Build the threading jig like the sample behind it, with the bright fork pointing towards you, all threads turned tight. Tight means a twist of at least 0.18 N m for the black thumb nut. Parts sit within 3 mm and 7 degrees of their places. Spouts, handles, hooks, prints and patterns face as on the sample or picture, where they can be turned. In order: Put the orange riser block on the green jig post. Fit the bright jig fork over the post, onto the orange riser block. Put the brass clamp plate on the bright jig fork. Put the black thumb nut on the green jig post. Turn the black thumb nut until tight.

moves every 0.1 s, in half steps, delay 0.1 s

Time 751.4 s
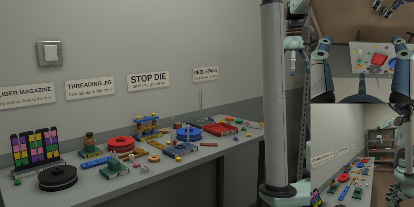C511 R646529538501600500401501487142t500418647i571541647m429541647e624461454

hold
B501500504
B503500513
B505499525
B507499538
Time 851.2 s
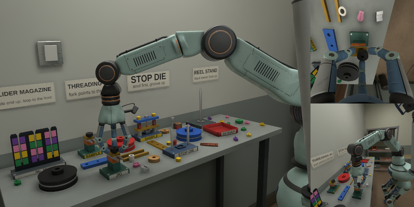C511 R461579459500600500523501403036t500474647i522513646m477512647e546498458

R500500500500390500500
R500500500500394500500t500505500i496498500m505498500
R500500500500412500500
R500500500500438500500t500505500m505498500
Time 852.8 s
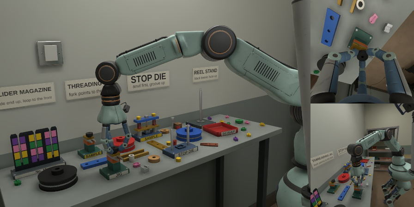C511 R461580459500600500547500412023t500482646i517510646m483510646e546498458

R500500500500608500500
R500500500500610500500
R500498500499610498500
R500498500499608498500
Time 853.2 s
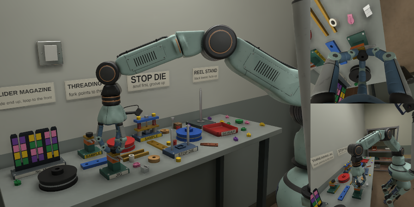C511 R461580459500600500466500406023t500482646i517510646m483510646e547498458

R498500501500608500500
R500500500500610500500
R500500500500608500500
R498500501500610500500
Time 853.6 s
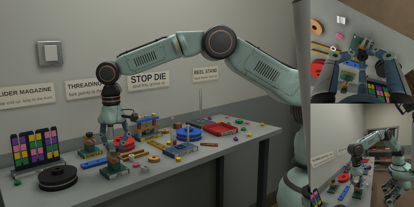C511 R461580459500600500412500452022t500481646i517509646m483510646e546498458

R498498501500610500500
R498500501499610498500
R499500503499608498500i481492490m517488490
R499500503500610500500
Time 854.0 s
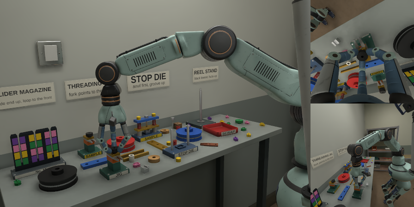C511 R461580459500600500409500542022t500481646i517509646m483509646e546498458

R499500503500610500500
R501500502500608500500
R501500502500610500500
R501500502500610500500
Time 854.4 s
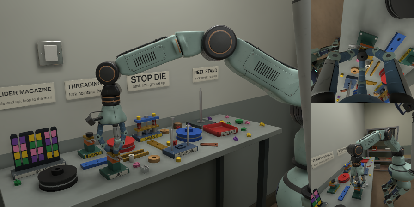C511 R461580459500600500471500596023t500481646i517509646m483509646e546498458

R499500503500610500500
R499500503499610498500
R501500502499608498500
R501500502502610499500
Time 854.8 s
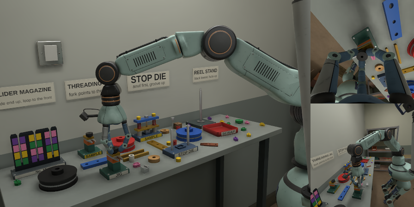C511 R461580459500600500551500586022t500481646i516509646m483508646e546498458

R501500502502606499500t500511495i486494493m514492493
R501500502500586500500t500504499i495498498m505497498
R501500502500562500500t500499500i501500500m499500500
R500500500500534500500t500497500i503502500m498501500
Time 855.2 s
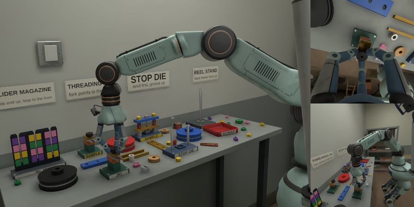C511 R461580459500600500595500532024t500480647i517509646m481509647e546498458

Rt500496500i504502500m497502500
Ri503502500
Rt500498500
R500500500500496500500m499502500
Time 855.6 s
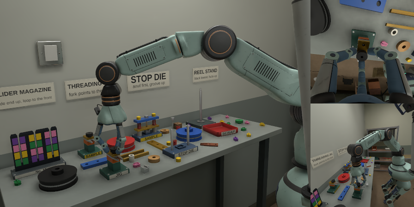C511 R461580459500600500597500523032t500476647i520511646m479511647e546498458

R500500500500476500500t500499500i501501501
R500500500500452500500i501501501
R500500500500424500500t500499500
R500500500500402500500i501501500
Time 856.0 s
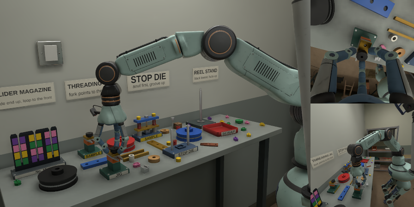C511 R461580459500600500588500548035t500475647i522512647m478512647e546498458

R500500500500394500500
R500500500500390500500m500501500
R500500500500392500500
R500500500498390501500
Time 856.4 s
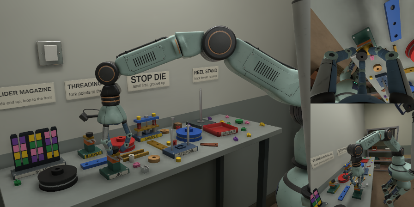C511 R461580459500600500527500596036t500474647i522513647m478513647e546498458

R500500500498390501500
R500498500501392502500
R500500500501390502500
R500500500500390500500
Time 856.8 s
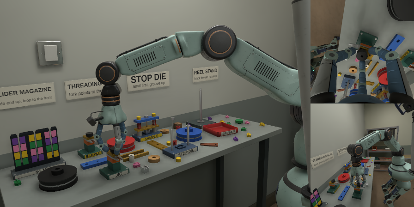C511 R461580459500600500446500584036t500474647i523513647m478513647e546498458

R500500500500392500500
R500500500500392500500
R500500500500390500500
R500500500500390500500
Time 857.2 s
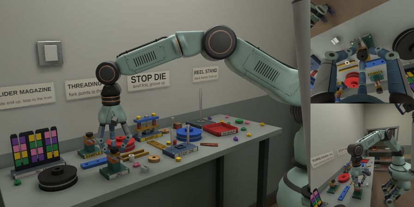C511 R461580459500600500401500517036t500474647i523513647m478513647e546498458

R500500500500392500500
R500500500500392500500
R500500500500392500500
R500500500500390500500
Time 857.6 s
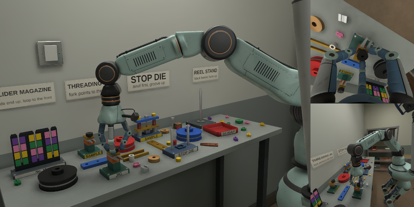C511 R461580459500600500421500439036t500474647i523513647m478513647e546498458

R500500500500390500500
R500500500500392500500
R500500500501392502500
R500500500501392502500
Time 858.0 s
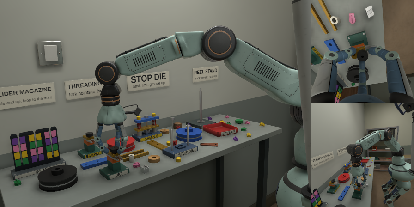C511 R461580459500600500493500400036t500474647i523513647m478513647e546498458

R500500500500392500500
R500500500500390500500
R500500500500388500500
R500500500500394500500t500505500i496497500m505497500
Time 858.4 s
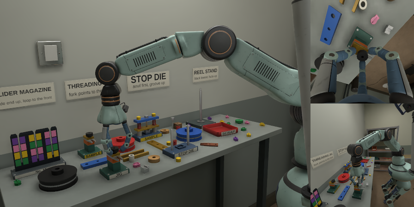C511 R461580459500600500568500427036t500474647i523513647m478513647e546498458

R500500500500414500500
R500500500500438500500t500505500i496497500m505497500
R500500500500466500500t500505500i495498500m505497500
Rt500505500i495498500m501500499
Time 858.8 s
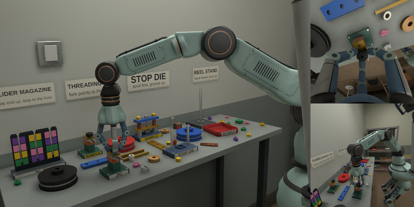C511 R461580459500600500597500474027t500479647i519511647m481511647e546498458

Rt500503499i497498499m505498498
Rt500507496i491494495m512493494
R500500500500504500500t500511494i487492492m517491491
R501500502500524500500m516492492
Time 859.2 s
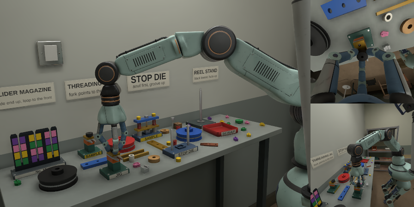C511 R461580459500600500598500478024t500481647i517510647m482510647e546498458

R501500502500548500500
R501498502500576500500
R500498500500598500500t500511495i485493493m516490492
R500498500500608500500i486493493
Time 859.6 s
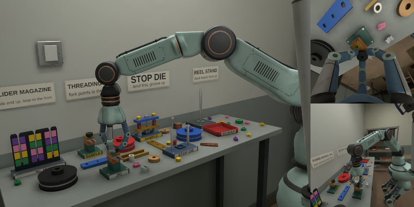C511 R461580459500600500579500438023t500481646i517509646m483510647e546498458

R500498500500610500500t500512495i484492492m517489491
R501500502500610500500t500513493i482491490m519489489
R501498502500608500500t500514494i481490490m519488489
R500498500500610500500
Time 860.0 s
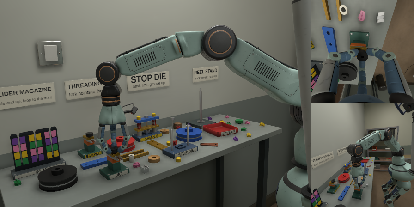C511 R461580459500600500507500400023t500482646i517509646m483510647e546498458

R500498500500610500500
R500498500499610498500
R498498501499608498500
R498498501500608500500
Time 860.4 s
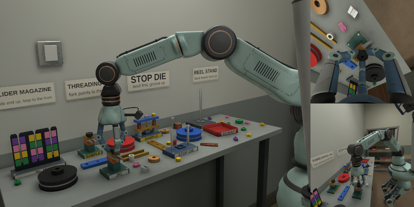C511 R461580459500600500431500428023t500481646i517509646m483510647e546498458

R500498500500608500500
R500498500500608500500t500514493i480492489
R500498500500610500500
R500498500500610500500
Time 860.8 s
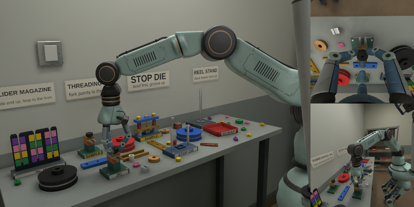C511 R461580459500600500400500501022t500481646i518509646m484510647e546498458

R499498503500610500500
R499498503500610500500
R499498503500610500500
R501498502500610500500
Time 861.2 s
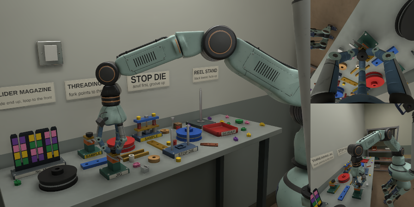C511 R461580459500600500434500575022t500481646i517509646m483509647e546498458

R501498502500610500500
R501498502500610500500
R499498503500610500500
R499498503500610500500
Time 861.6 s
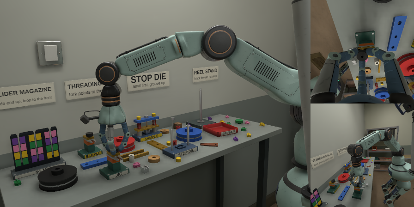C511 R461580459500600500511500599022t500481646i517509646m483509647e546498458

R501498502500610500500
R501498502500610500500
R501498502500606500500
R501498502500588500500
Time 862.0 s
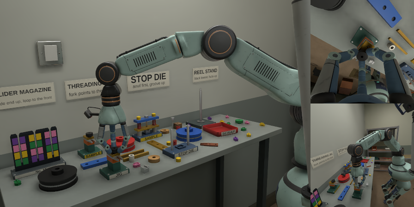C511 R461580459500600500581500559022t500481646i517509646m483509647e546498458

R501498502500562500500
R498498501500532500500
hold
R501498502500502500500
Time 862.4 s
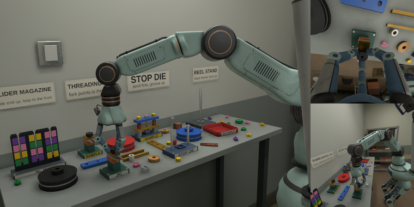C511 R461580459500600500597500524022t500481646i516510646m483509647e546498458

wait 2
Rt500511495i486493493m514491492
Rt500504498i495498498m505497498
Rt500499500i501501500m499501500
Rt500497500i503502500m498502500
R500498500t500495500i504502500m496502500
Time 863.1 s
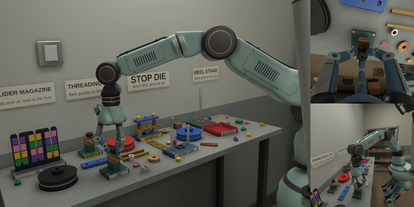C511 R461580459500600500597500523025t500480647i517510646m481510647e546498458

Rt500495500i505503500m496503499
Rt500497500i503502500m498502499
hold
Rm500501500
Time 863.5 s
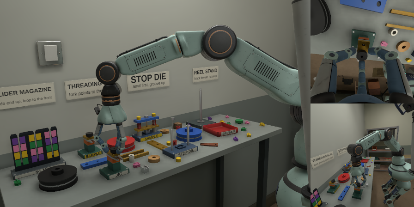C511 R461580459500600500597501523034t500475647i521512646m478512647e546498458

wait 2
R500500500500476500500
R500500500500450500500
R500500500500424500500
R500500500500402500500
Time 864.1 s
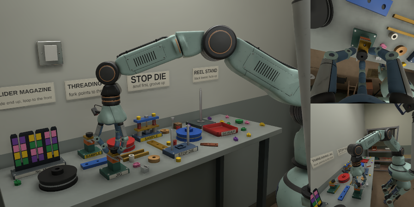C511 R461580459500600500591500541036t500474647i522513646m478513646e546498458

R500500500500392500500
R500500500500390500500
R500500500500390500500
R500500500500390500500
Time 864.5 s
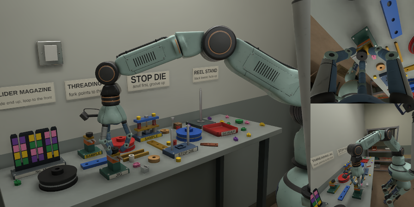C511 R461580459500600500536500593036t500474647i522513646m478513646e546498458

R500500500500390500500
R500500500498390501500
R500500500498390501500
R501500502501392502500
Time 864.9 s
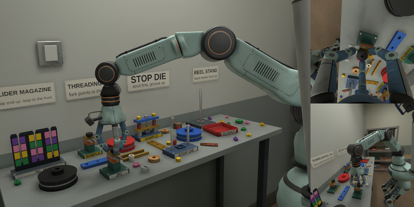C511 R461580459500600500455500589036t500474647i522513646m478513646e546498458

R500500500501392502500
R500500500500392500500
R500500500500390500500
R500500500500390500500
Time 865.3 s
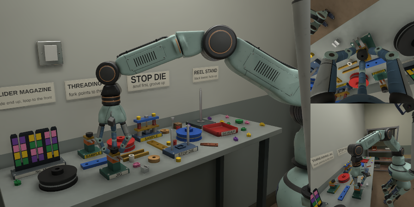C511 R461580459500600500404500528036t500474647i522513646m478513646e546498458

R500500500500390500500
R500500500500390500500
R500500500500390500500
R500500500500390500500
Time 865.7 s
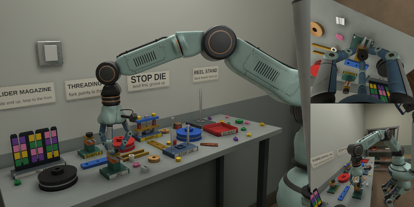C511 R461580459500600500415500447036t500474647i522513646m478513646e546498458

R500500500500392500500
R500500500500390500500
R500500500500390500500
R500500500501392502500
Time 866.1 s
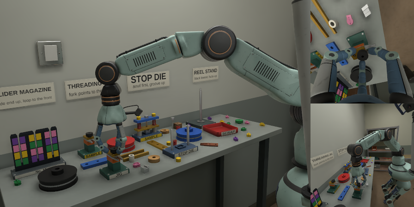C511 R461580459500600500483500402036t500474647i522513646m478513646e546498458

R500500500501392502500
R500500500500390500500
R500500500500390500500
R500500500500396500500t500505500i497498500m504498500
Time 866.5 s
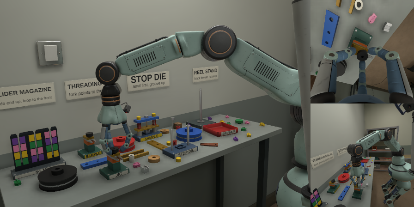C511 R461580459500600500562500421036t500474647i522513646m478513646e546498458

R500500500500414500500
R500500500500438500500t500505500i497498500m504498500
R500500500500466500500t500505500i497498500m504498500
Rt500503500i497498500m500500501
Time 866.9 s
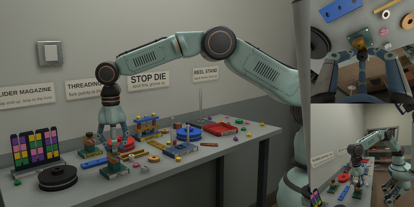C511 R461580459500600500597500474028t500479647i519511646m481511647e546498458

Rt500499500i497498501m500501500
Rt500503498i498499499m504498498
R500500500500504500500t500509496i492495496m511494495
R500500500500524500500t500513495i488493493m515491493
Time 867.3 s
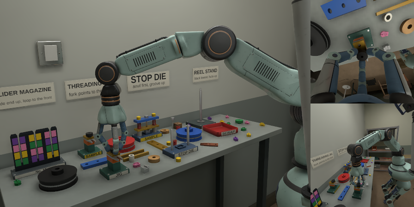C511 R461580459500600500598500478026t500479647i517510647m481511647e546498458

R500500500500550500500
R500500500500580500500i488494494
R500500500500604500500
R500498500500614500500i487493493m513490493
